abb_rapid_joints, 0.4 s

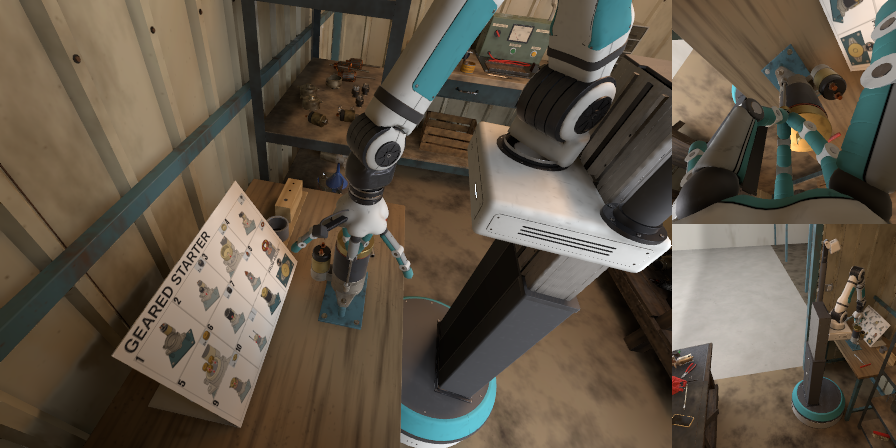R joints -39 22 130 0 27 125, 364 246 1020, 0 0 -100, 6 -100 0, 2, tips 0 -6 141, 112 -37 129, 8 7 144, -6 9 144, -111 -36 130. Torso joints 832. Camera 325 664 1498, 14 -70 -70, -96 -27 8
MoveAbsJ [-38.7,22.0,130.4,0.2,27.3,125.3], vmax, fine, tool0;
g_MoveTo 1.8;
Set_thumb [0.0,-5.7,140.9];
Set_index [111.7,-36.5,129.4];
Set_middle [7.6,7.4,143.6];
Set_ring [-6.1,8.6,144.5];
Set_little [-111.1,-35.9,129.6];
Set_torso [832.1];

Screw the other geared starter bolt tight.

MoveAbsJ [-38.6,23.5,130.0,0.3,26.5,143.3], vmax, fine, tool0;
g_MoveTo 0.3;
Set_thumb [0.0,-8.0,143.7];
Set_index [111.0,-36.2,128.9];
Set_middle [5.1,6.9,143.9];
Set_ring [-5.5,6.1,143.7];
Set_little [-111.5,-36.1,129.2];
Set_torso [831.1];
